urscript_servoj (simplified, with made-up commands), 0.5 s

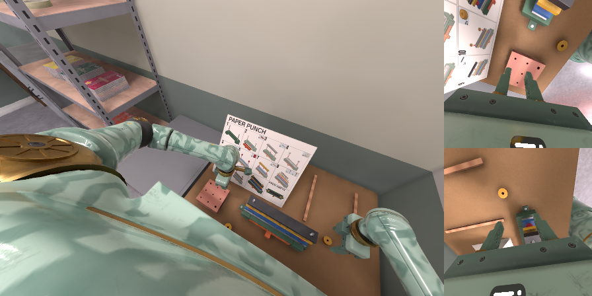R joints 13 36 -32 103 75 -114 -19, 353 -267 173, 0 0 -100, -100 -1 0, 64. L joints 47 41 -87 104 77 -88 13, 332 180 161, 0 0 -100, -98 -17 0, 30. Torso joints 619. Base. Camera 77 40 789, 53 33 -78, 53 -85 0
right: servoj([0.2265, 0.6302, -0.5665, 1.7930, 1.3056, -1.9865, -0.3376])
right: rq_move(106)
left: servoj([0.8168, 0.7152, -1.5148, 1.8161, 1.3439, -1.5381, 0.2351])
left: rq_move(187)
set_torso([0.619])
set_base([0.000, 0.000, 0.0000])

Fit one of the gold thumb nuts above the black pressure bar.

right: servoj([0.3132, 0.5033, -0.5844, 1.2362, 1.0602, -1.5371, -0.8135])
left: servoj([0.8173, 0.7150, -1.5151, 1.8170, 1.3444, -1.5396, 0.2364])
set_base([0.000, 0.000, -0.0004])
